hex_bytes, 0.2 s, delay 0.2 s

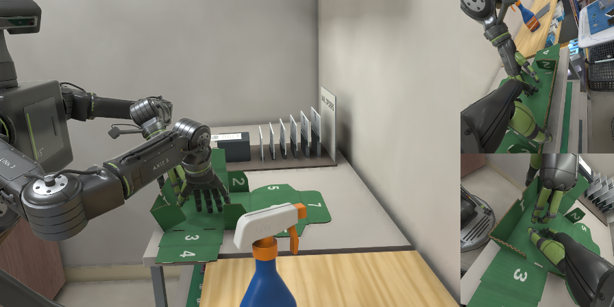R -102 425 878, -3 97 -25, 12 25 96, 34, tips 69 88 86, 32 132 108, 6 141 114, -21 133 109, -47 112 95. L -180 399 1009, 5 100 4, -61 0 79, 95, tips 14 7 123, 23 -102 126, 6 -104 125, -10 -40 66, -21 -39 60. Base. Camera 1272, -2 29 96, 100 7 0

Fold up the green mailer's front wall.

800800800800800800CD98008008008008008008008008008008008008008008007B87DA80B73583878308280D7FD802800800800800800800800800800800800800800800800
